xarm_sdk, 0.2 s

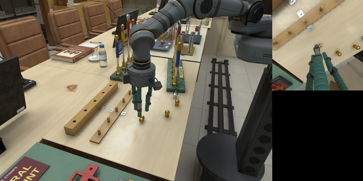R 495 485 69, 1 -4 -100, 17 -99 4, 38. Base. Camera 294 1075 535, 30 -80 -52, -94 -35 0
arm.set_servo_cartesian([495.2, 484.5, 68.7, 177.5, 0.0, 9.5])
arm.set_gripper_position(250)
base.move(0.0, 0.0, 0.0)

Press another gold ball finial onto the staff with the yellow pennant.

arm.set_servo_cartesian([495.6, 485.0, 68.6, 177.6, -0.1, 9.6])
